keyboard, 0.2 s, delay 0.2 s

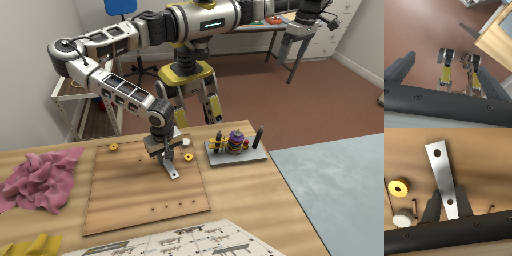R -78 551 398, 0 100 0, -86 0 -51, 25. L 371 316 692, 0 100 0, -84 0 -55, 110. Base. Camera 571, 2 71 71, 100 -2 0

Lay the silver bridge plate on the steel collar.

R> d26 r46 w5 q6 x25
